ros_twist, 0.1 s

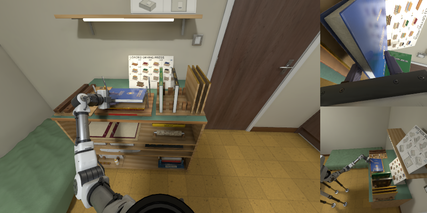R 879 295 119, 77 -44 -46, 51 -1 86, 51. Base. Head 0 39. Camera 256 0 551, 78 0 -63, 0 -100 0

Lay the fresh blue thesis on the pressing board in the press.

twist: {linear: {x: -0.082, y: -0.002, z: -0.031}, angular: {x: 0.02, y: 0.02, z: 0.01}}
gripper: {position: 0.050}
cmd_vel: {linear: {x: 0.000, y: 0.000}, angular: {z: 0.00}}
head: {pan: 0.00, tilt: 0.00}
